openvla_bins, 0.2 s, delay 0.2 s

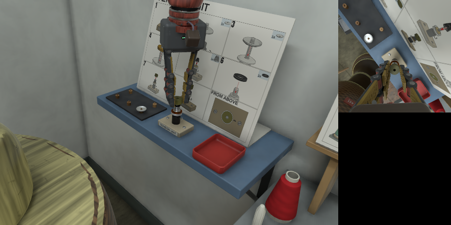R 22 -42 682, -5 85 52, 97 -8 22, 23. Base. Camera 409, 5 -86 -51

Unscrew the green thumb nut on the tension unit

128 128 128 131 59 86 35 128 128 128
